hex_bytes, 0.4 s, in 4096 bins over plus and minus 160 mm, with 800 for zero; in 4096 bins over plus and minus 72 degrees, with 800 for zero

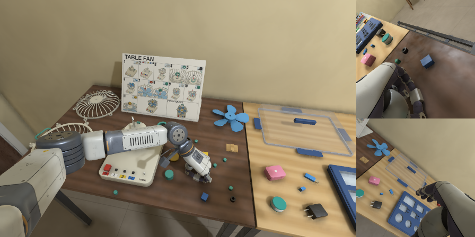R 483 213 65, 0 100 0, 17 0 98, 96, tips 15 -12 123, 21 106 124, 4 106 125, -13 107 122, -28 104 102. L 74 637 329, 0 100 1, -88 0 48, 10, tips 17 -28 106, 18 -63 108, 6 -44 73, -10 -40 65, -21 -39 59. Base. Head 10 44. Camera 638, 0 69 72, 100 0 0

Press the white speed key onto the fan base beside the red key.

800800800800800800000800800800800800800800800800800800800800800800800800800800800800FFF7FE7BF7F780D83F7F78017FF7E18008007DD8068007E8800800800800800
